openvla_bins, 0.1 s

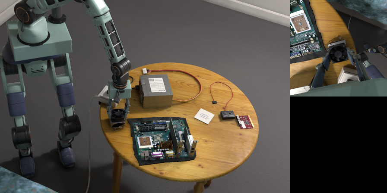R -126 78 2041, -9 72 69, -98 4 -18, 59. Camera 1548, 8 -71 -70

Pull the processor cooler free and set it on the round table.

128 128 128 128 128 128 163
